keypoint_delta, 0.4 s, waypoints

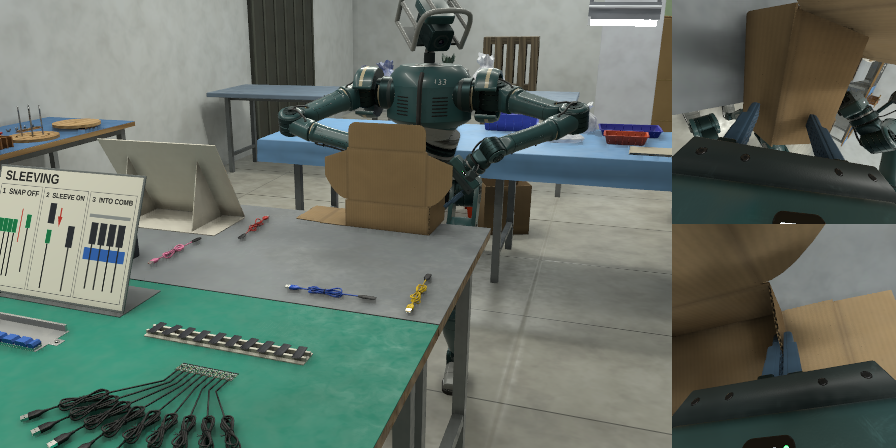R 42 590 2014, -25 79 -56, -92 0 40, 2. L 302 540 1956, -68 69 25, -62 -72 32, 66. Base. Camera 1436, -1 31 95, 100 2 0

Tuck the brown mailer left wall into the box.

R497510498496500502504500498 L466495512527558459541514445 B499499500
